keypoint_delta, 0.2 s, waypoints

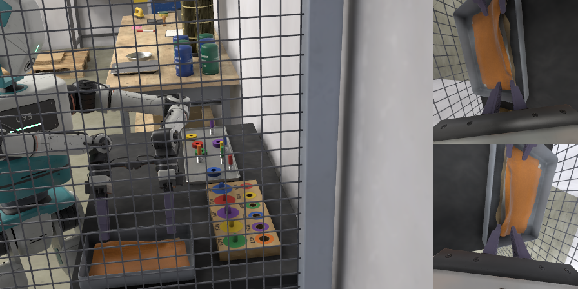R -354 851 1353, 5 87 -49, 9 -50 -86, 28. L -168 852 1374, 5 87 -49, -10 50 86, 24. Base. Camera 1756, -2 40 92, 100 5 0

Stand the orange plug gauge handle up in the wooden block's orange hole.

R499487508500500500500500499 L499488508500500500500500499 B500500500
